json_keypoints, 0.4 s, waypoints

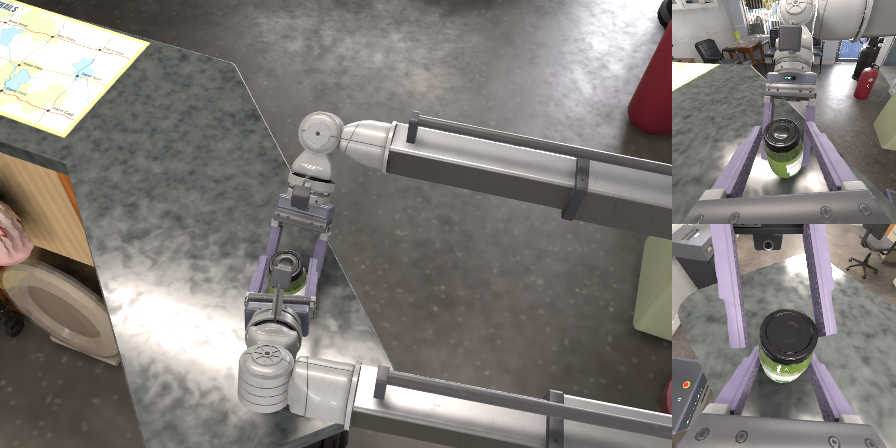R 885 94 1111, -5 71 -70, 100 6 0, 58. L 881 97 1177, 28 -86 -42, -95 -31 0, 61. Camera 637 576 2016, 20 -55 -81, -93 -36 2
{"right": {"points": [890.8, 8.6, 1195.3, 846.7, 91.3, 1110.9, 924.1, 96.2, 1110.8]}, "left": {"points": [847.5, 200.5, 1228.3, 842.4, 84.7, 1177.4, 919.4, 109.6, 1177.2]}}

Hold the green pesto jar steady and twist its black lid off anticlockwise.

{"right": {"points": [890.9, 8.2, 1195.4, 850.9, 91.3, 1111.2, 920.1, 95.6, 1111.1]}, "left": {"points": [847.9, 199.9, 1228.6, 866.9, 91.8, 1177.7, 895.8, 101.1, 1177.6]}}
